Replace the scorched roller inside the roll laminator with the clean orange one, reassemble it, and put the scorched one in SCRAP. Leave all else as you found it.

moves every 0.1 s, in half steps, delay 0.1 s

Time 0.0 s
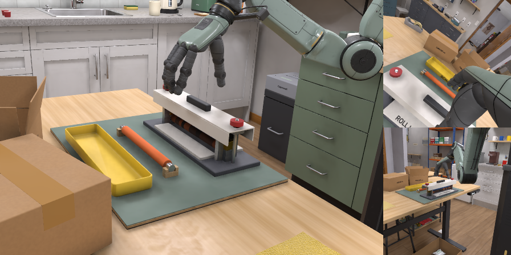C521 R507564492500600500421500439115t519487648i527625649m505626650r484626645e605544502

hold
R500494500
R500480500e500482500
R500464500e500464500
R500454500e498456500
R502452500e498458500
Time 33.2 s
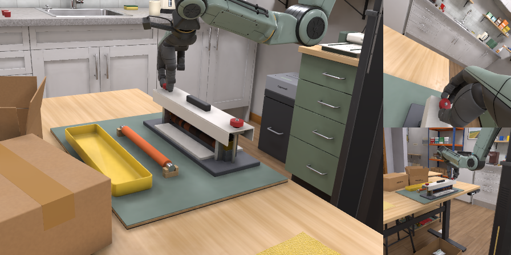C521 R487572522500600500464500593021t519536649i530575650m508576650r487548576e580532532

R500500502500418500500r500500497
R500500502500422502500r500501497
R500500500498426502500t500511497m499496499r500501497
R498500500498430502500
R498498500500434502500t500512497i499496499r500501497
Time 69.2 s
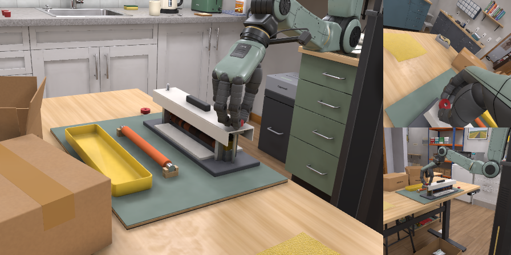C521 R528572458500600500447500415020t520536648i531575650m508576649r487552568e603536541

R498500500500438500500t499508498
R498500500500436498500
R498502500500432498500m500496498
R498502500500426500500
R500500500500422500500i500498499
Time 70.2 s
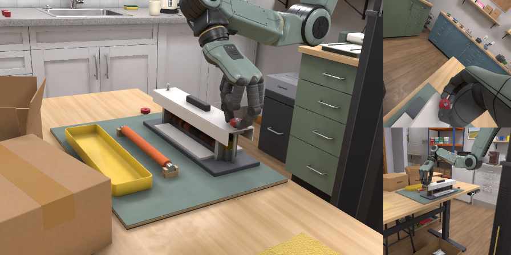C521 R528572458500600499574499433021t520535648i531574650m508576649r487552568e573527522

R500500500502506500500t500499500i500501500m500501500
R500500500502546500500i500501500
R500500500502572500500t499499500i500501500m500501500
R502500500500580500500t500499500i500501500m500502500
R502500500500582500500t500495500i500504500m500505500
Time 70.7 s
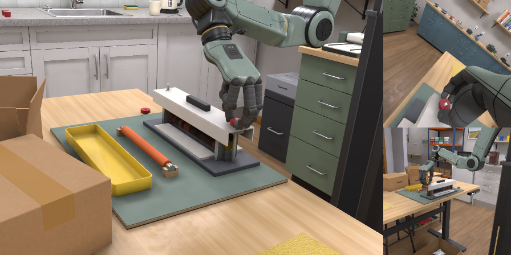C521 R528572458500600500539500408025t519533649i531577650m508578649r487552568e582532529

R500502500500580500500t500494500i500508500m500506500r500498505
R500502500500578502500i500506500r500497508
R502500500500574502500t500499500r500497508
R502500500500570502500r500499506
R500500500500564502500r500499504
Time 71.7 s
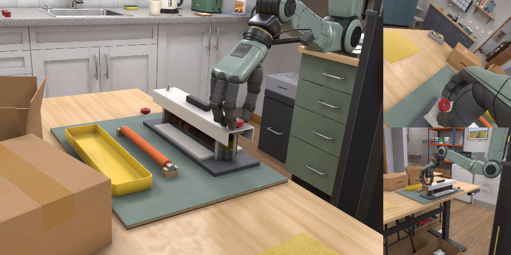C521 R528572458500600499421500438036t519528649i531584650m508584649r487549580e605536543

R500500500502558500500
R500500498500558500500
R502502498500562500500
R500500500502568500500
R500500500502572498500t500504500i500497500m500497500
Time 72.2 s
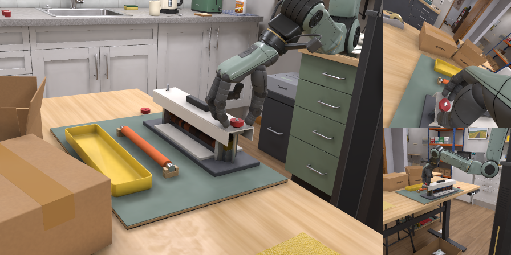C521 R528572458500600500400500494036t519528649i531584650m508584649r487549580e601535536

R500500498500576498500t500505500i500495500m500496500
R500502498500580498500m500496500
R500500500502580498500t500504500i500495500m500496500
R500498500502558498500t500500501i500496500m500496500
R498500498502526498500t501504499i499499500m500499500
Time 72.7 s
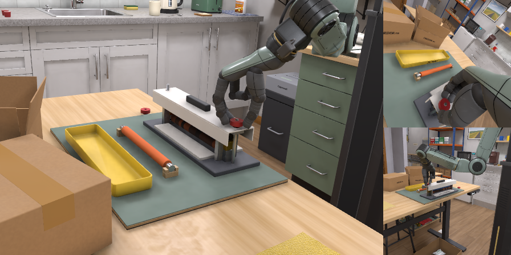C521 R528572458500600499419500559025t519533649i531577650m508578650r487549580e594532519

Rt501510497i499497499m500498499r500500497
R500500502t502517495i499495498m500495497r500500496
Rt502517495i499494498m500494497
R500498502500478500500t501517495i499493498m500493497r500500497
R498498502500446500500r500500497
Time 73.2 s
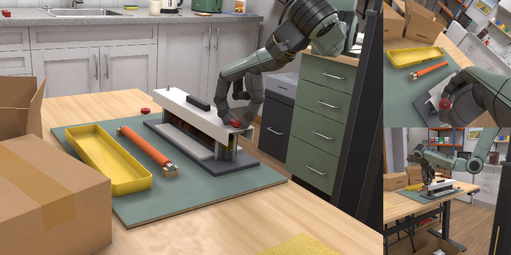C521 R528573458500600500417500556021t520536648i530576649m508576648r487549575e594532520

R500498502498424500500r500500497
R500498502498418500500m499493498r500501497
R498498502500420502500r500501497
R498498502500426502500
R500498502498430500500t500517495m500494498r500501497
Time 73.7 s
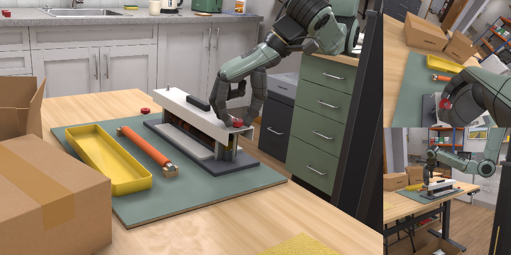C521 R528573458500600501402501480020t521536648i530575649m507576649r487550570e601535537

R500498502498434500500
R498498502498438502500
R498498500498440502500r500501499
R500498500498442500500
R498498500498442500500
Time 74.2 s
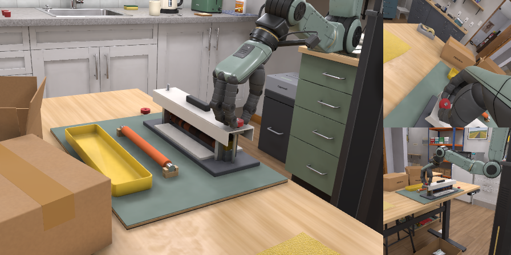C521 R528573458500600500425500434020t520536648i530575649m508576649r487551568e604536543

R498500500498442500500
R498498500498440500500
R498498500500438500500
R498500500500436500500
R498500500500432500500
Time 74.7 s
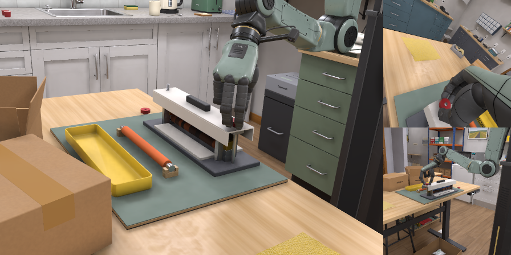C521 R528573458500600500474500403020t520536648i530575649m508576649r487551568e598535539

R500500498500426498500
R500500498500422498500
R498500498500420498500
R500500498500418498500
R500500498500418498500t499517495
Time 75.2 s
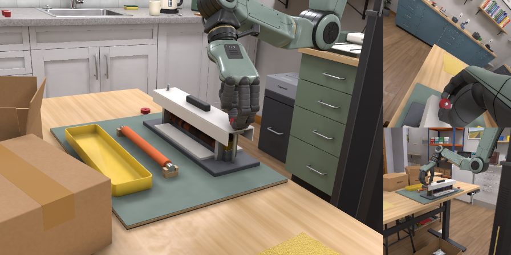C521 R528573458499600500546500411020t520536648i530575649m508576649r487551568e581531528

R500500498500422498500t499514496i500495499m500495498
R500498498500448498500t500506498i500498499m500498499
Rt501500500i499500500m500501500
R502500498502524500500t500499500i499501500
R502500498502560500500i500501500m500501500
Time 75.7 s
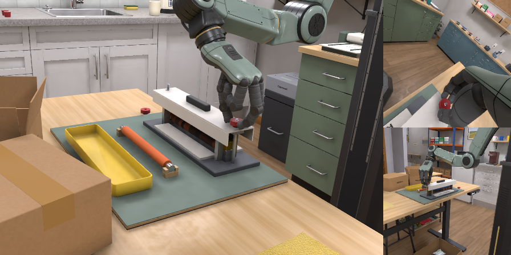C521 R528572458500600500571500429023t520534648i530576649m508577649r487551568e573528523

R502500500500576500500t500500499i500501500m500501500
R502500500500580500500t500499500i500502500m500503500
R502500500500582500500t500495500i500506500m500505500r500499502
R502500500500582500500t500494500m500505500r500498506
R502500500500578502500m500504501r500497508
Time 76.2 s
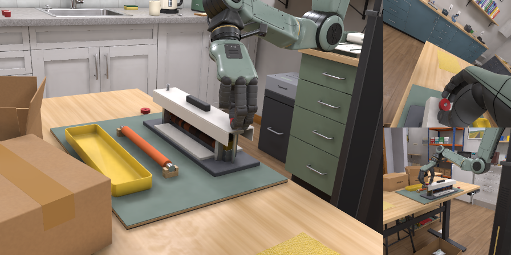C521 R528572458501600501502500400033t520529648i530582649m508582649r487550570e591534534

R500500500500572502500t500499501i500502501r500498508
R500500500500568502500r500499506
R500500500500562502500
R502500500500560502500
R502500500500558502500
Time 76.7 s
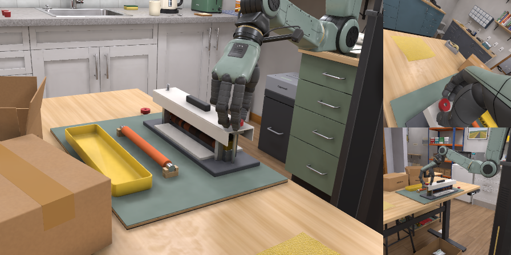C521 R528572458501600500442500419037t519528649i530584650m508584650r487548579e603536542

R500500500500558500500
R500500500500558500500
R500502498500558500500
R500502498502558500500
R500500500502560500500
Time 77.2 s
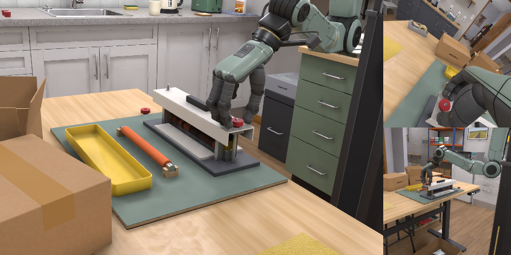C521 R528572458500600500407500462036t519528649i530584650m508584650r487548579e604536541

R500500500500564500500
R500500498500568500500t500503500i500497500m500498500
R500500498502574500500t500506500i500494500m500495500
R500500500502578498500t500506500i500494500
R500500498500580498500t500505500i500495500m500495500
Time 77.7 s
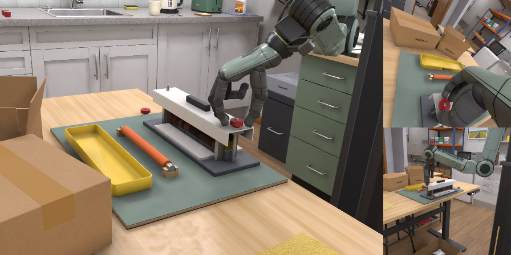C521 R528572458500600499404500529027t520533649i530579650m508580650r487548579e598534528

R500500498500574498500t500503499i500498499m500499499
R500500500502546498500t501508498i500497499m500497499r500501498
R498500500502516498500t502514496i500494498m500495498r500500496
R500500502t502518495i499492498m500493498
Rr500500497
